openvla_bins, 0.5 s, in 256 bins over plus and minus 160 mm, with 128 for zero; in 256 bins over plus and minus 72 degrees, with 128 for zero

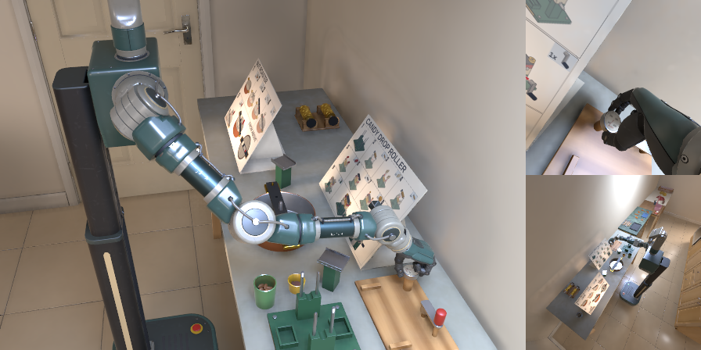R 390 254 1323, 2 81 58, 98 -13 15, 38, tips 15 20 124, 24 72 125, 7 73 125, -10 40 64, -21 39 58. Base. Camera 1048, 0 -82 -58

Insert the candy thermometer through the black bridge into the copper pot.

128 119 122 128 128 128 59 128 129 128 128 127 128 128 127 128 128 128 125 128 128 126 128 128 128
